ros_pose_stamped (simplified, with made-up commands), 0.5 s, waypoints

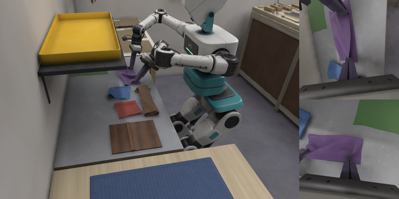R 441 -282 30, 21 5 -98, 7 -100 -4, 3. L 435 -102 31, 61 -1 -79, -79 -5 -61, 2. Base. Camera 657 1172 756, -19 -80 -56, -97 22 1
right_pose: {position: {x: 0.4412, y: -0.2825, z: 0.0303}, orientation: {x: -0.994, y: -0.030, z: -0.106, w: 0.023}}
right_gripper: {position: 0.0025}
left_pose: {position: {x: 0.4348, y: -0.1019, z: 0.0314}, orientation: {x: -0.687, y: 0.652, z: -0.235, w: 0.218}}
left_gripper: {position: 0.0020}
base: {forward: 0.0000, left: 0.0000, turn_left: 0.000}

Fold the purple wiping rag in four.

right_pose: {position: {x: 0.4412, y: -0.2823, z: 0.0300}, orientation: {x: -0.994, y: -0.031, z: -0.106, w: 0.023}}
right_gripper: {position: 0.0000}
left_pose: {position: {x: 0.4348, y: -0.1019, z: 0.0312}, orientation: {x: -0.686, y: 0.650, z: -0.239, w: 0.221}}
left_gripper: {position: 0.0014}
